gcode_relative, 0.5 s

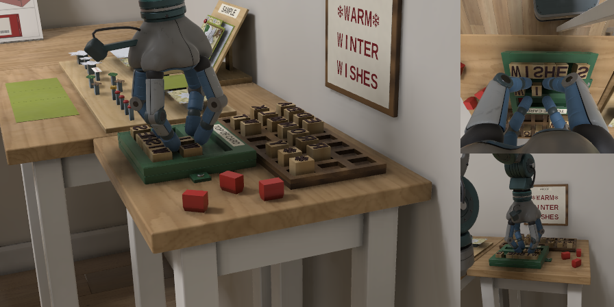R 476 -218 45, 9 -1 -100, 75 66 6, 36, tips 0 -28 158, 27 0 157, 0 28 157, -28 0 158. Base. Camera 155 -1108 337, 38 86 -33, 91 -41 -4

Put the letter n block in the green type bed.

G91 G1 X38.7 Y-1.9 Z21.6 A0.3 B1.6 C-0.5 S25.8
M100 (thumb) 0.0 8.4 -3.5
M100 (index) -11.0 0.0 -4.4
M100 (middle) 0.0 -11.3 -4.3
M100 (ring) 12.8 0.0 -4.4
